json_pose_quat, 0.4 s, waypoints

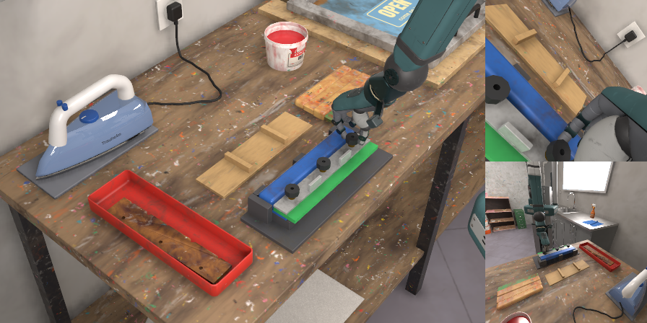R 525 223 80, 1 -15 -99, 81 58 -8, 11, tips 11 28 124, 16 65 125, 6 44 71. Base. Camera -442 640 955, 72 -14 -67, -20 -98 -1
{"arm": {"position": [0.525, 0.223, 0.080], "rotation": [0.037, 0.456, 0.887, -0.064], "gripper": 0.011, "thumb": [0.011, 0.028, 0.124], "index": [0.016, 0.065, 0.125], "middle": [0.006, 0.044, 0.071]}, "base": [0.000, 0.000, 0.000]}

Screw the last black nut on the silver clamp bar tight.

{"arm": {"position": [0.527, 0.219, 0.080], "rotation": [-0.118, 0.692, 0.711, 0.052], "gripper": 0.000, "thumb": [0.019, 0.042, 0.121], "index": [0.016, 0.055, 0.122], "middle": [0.006, 0.044, 0.066]}}
